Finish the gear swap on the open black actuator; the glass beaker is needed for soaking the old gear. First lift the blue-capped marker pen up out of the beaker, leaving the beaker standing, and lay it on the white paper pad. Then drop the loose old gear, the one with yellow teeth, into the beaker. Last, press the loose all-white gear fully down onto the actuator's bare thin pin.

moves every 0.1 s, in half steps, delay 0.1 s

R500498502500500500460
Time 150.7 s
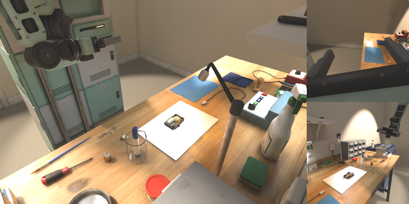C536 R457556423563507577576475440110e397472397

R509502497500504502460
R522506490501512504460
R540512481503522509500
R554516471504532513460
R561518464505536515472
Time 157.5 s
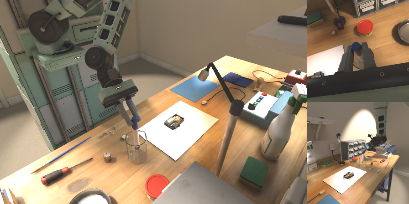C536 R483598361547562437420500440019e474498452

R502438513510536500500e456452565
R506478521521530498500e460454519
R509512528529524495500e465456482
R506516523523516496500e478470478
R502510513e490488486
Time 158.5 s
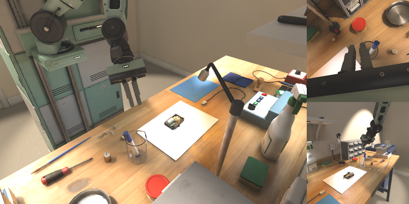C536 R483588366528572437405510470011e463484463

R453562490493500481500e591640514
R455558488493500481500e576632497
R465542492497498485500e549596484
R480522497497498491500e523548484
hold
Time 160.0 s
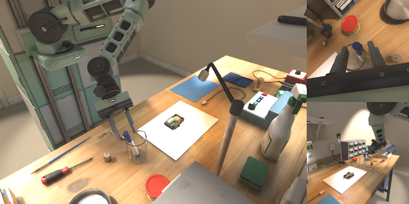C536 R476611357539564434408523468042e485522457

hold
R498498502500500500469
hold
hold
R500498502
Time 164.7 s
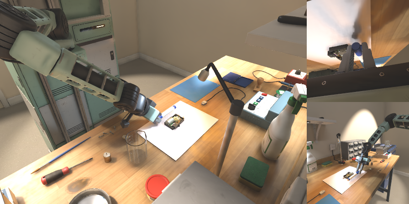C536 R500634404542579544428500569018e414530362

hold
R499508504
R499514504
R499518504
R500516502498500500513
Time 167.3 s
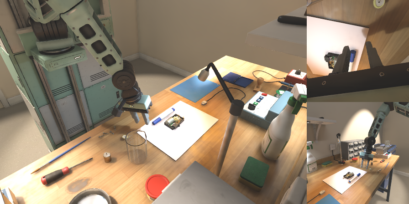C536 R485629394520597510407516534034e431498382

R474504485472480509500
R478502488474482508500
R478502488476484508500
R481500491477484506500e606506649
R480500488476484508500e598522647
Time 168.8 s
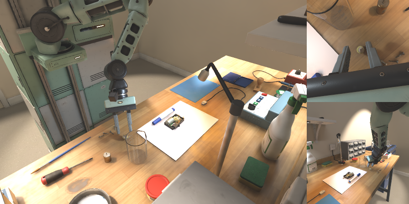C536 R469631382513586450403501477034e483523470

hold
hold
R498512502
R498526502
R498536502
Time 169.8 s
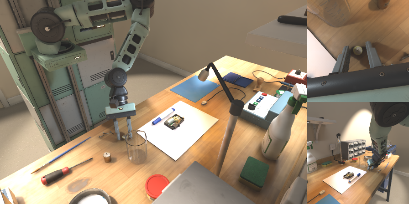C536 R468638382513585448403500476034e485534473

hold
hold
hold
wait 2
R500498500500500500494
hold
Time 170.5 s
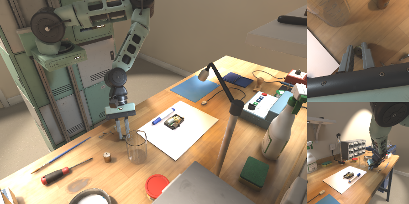C536 R468638382513585448403500476018e485534473

hold
hold
R503474496500492500500
R508446491502482500500
R513414486502472500500e488430486
R516398480502466502500e481416480
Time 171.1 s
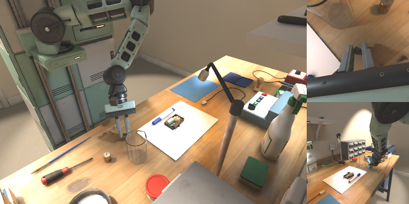C536 R469634381516585450404500471018e485530472

R523394472502460502500e477412470
R527408462502458500500
R536436445502458500500
R544462433502460500500
R545488431502466500500e506506420
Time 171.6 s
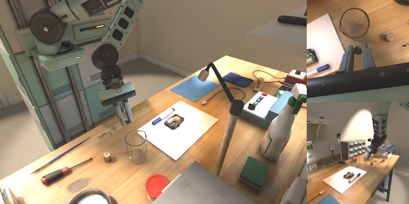C536 R475612373530586459419500441018e480511463

R536500443502474500500e509520437
R520506467500486500500e508518465
hold
hold
hold
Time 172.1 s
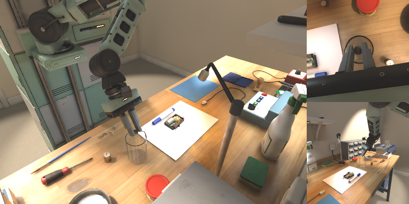C536 R483611361536587466432500427018e482513450

R500516502
R500534502
R500546502
R499542504500500500510
R499526504500500500505e509530497
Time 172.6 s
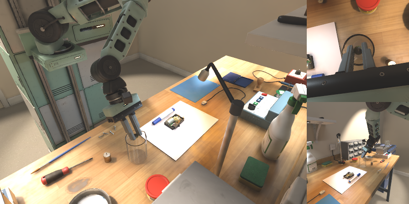C536 R483616361536587466431500427018e483517448

hold
hold
hold
R498498502
hold
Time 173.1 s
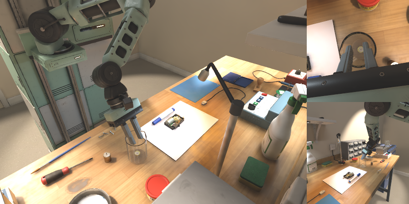C536 R483620361536587466431500427023e484521448

hold
hold
R500474502
R504452501500498500505
R530446493498492498500
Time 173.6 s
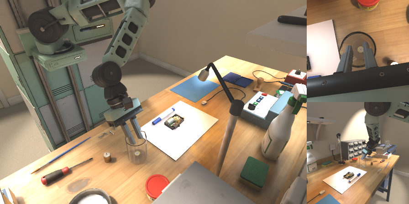C536 R483619361536587466431500427023e484520448

R560462484497486495500e494484501
R587494479495482493500e506518491
R598522475495478493500e514542480
R602538473495476491500e516556468
R600542473495476491500e514560466
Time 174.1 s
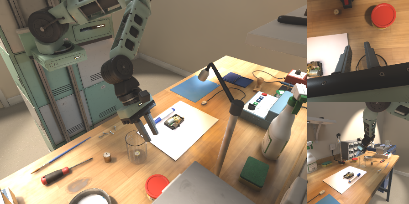C536 R496613358542585468439501421028e483518447

R602544475494476491500e512562466
R600544475494478491500e509562461
R600544475494476491500e507566461
R598542477495478491500e503566458
R583536480495480491500
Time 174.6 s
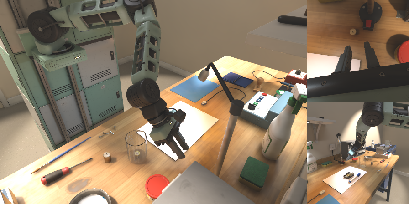C536 R524625351555580475458500409028e486533438

R564526485497486493500
R534514492497492495500
hold
hold
hold
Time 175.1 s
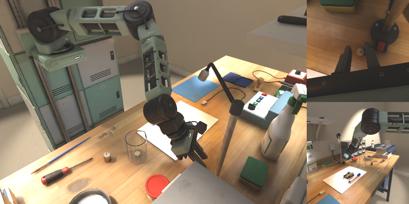C536 R537631347561577479468500405028e486542431

hold
hold
R500496500
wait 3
R498512502
R498526502
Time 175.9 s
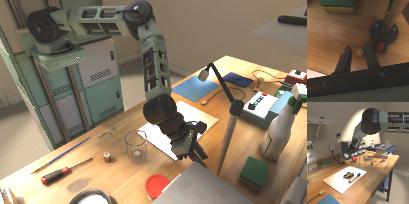C536 R537630347561577479468500405028e486542431

R496536501e500528490
R498532502e501532494
R498522502
hold
hold
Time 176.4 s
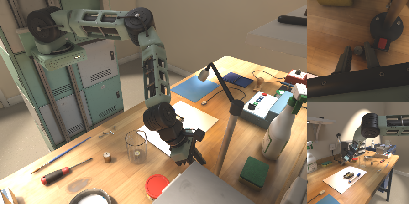C536 R537637347561577479468500405028e486547430

R500498502500500500472
hold
hold
hold
hold
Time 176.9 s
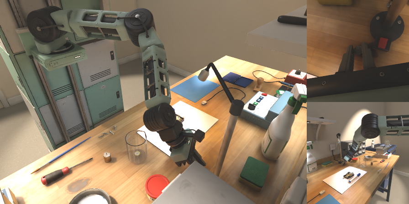C536 R537638347561577479468500405018e486548430

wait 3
R494478511502506500500
R489458527504512503500
R485444552505520505500
R479448573507528505500e507430589
R473460593507530505500e502434602
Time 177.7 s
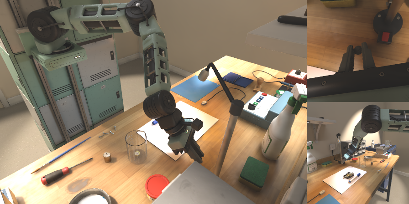C536 R535630354557578476459502409017e487540436

R470478602507530507500e498446605
R469492606507530507500e493456598
R467498606509530506500e487458595
R467500608507530505500
R467500608507528507500
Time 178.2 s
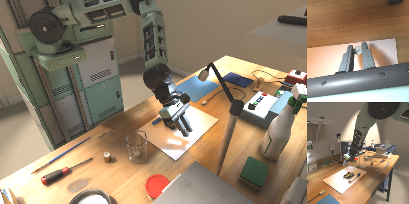C536 R528627376547582468438505421017e486527461

R469500608507528507500
R467500604507528505500
R474500589507522505500
R480500568505518505500e479464527
R488500534e490482512
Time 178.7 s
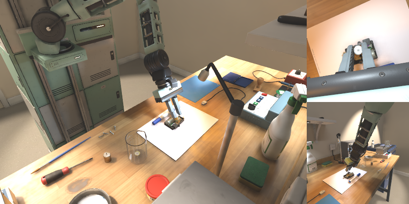C536 R520627402534586463421505439017e479514477

R495500515e495494507
Re498498498
hold
hold
R506502491
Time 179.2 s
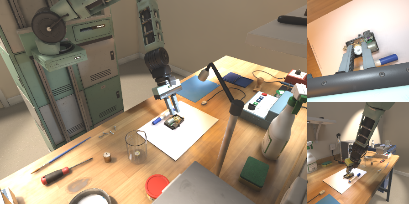C536 R519627405532587463419505441017e477512479

R513506482
R516510478
R511510482
R508510489
R503510496
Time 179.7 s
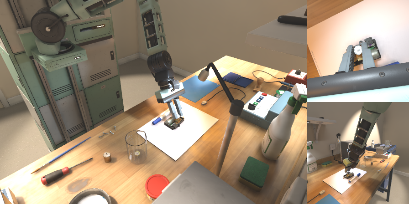C536 R522629401532587463419505441017e479513474

R502508502
R500504502
hold
R496500499
R498500502
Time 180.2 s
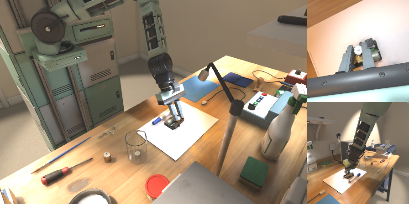C536 R522631401532587463419505441017e480515474

R499500504
R499498504
R498498502
R496498501
R497500504
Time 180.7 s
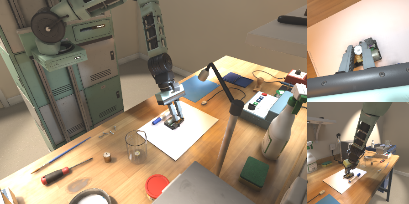C536 R522631401532587463419505441017e480516474

hold
hold
R500502502
R500502500
R500504500
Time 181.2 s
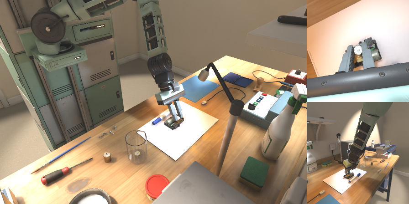C536 R522631401532587463419505441017e480516475

hold
hold
hold
R498496502
R498490500
R498488500
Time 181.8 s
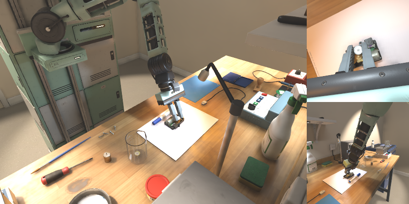C536 R522631401533587463419505441017e480516475

hold
hold
hold
R500502500
R500504500
R500506502
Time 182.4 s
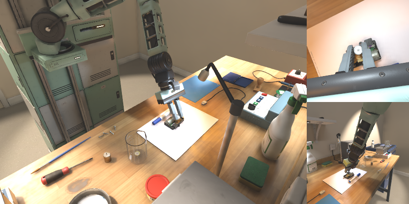C536 R522630401532587463419505441017e480514474

R502502502500498498500
R500500502
R498500502500500500500
hold
hold
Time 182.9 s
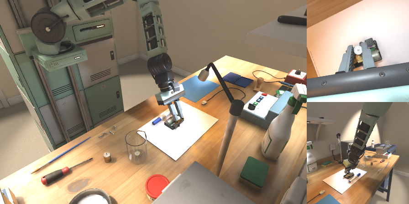C536 R522631401533587463420505441017e480516475

R498498502
hold
R497498504
hold
R497500504
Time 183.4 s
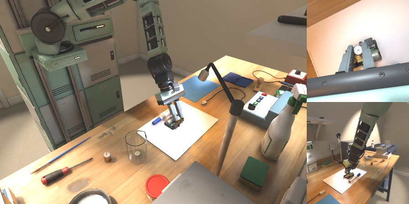C536 R522631401533587463420505441017e480516475

R498500502
R498500500
R500502498
hold
hold
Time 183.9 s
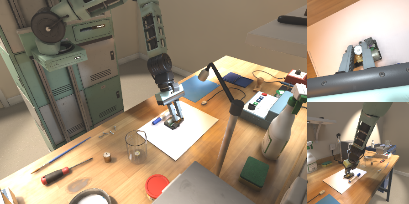C536 R522631401533587463420505441017e480516475

hold
R498500502491500492500
R497500504484500485500
R497500506481500480500
R500498502483502483500
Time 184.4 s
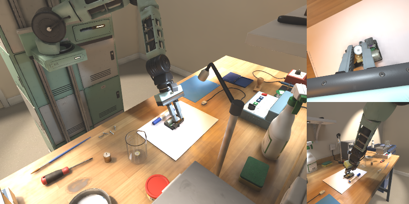C536 R522632401535585461420506441017e480523483

R500500500
R500502500495500495510
R498504500500500498507
R498502502500500500500
R500498502
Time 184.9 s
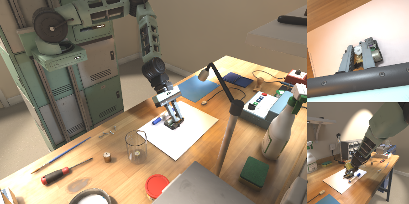C536 R522633402543577453420508441017e478535494

R500496502
R500490502
R498482500
R498484500
hold
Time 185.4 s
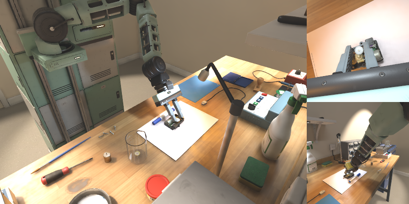C536 R522631402542577453420508441024e478533494

R498498500
R498498500500500500485
hold
hold
hold
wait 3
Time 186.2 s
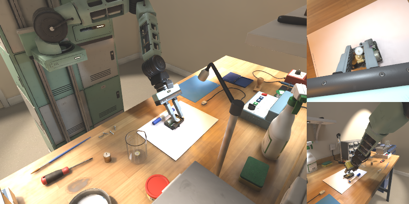C536 R522630401542577453420508441024e478532493

hold
R500500502
R500504502
R500508502
R500512502
R500512502
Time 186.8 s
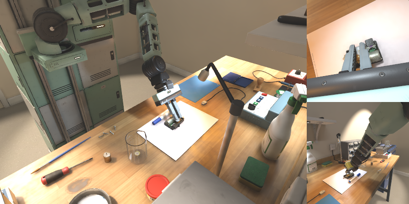C536 R522631401542577453420508441009e478533493

R497510504
R497512504
hold
R499512504
hold
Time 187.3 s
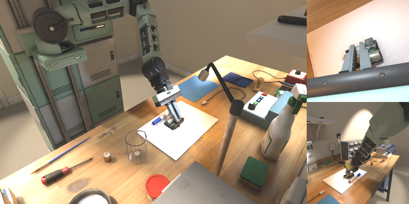C536 R522632402543577452420508441009e478535494

hold
R498492502
R493468505502498502540
R481440517501494504540e483436507
R465424534501490508540e468416519
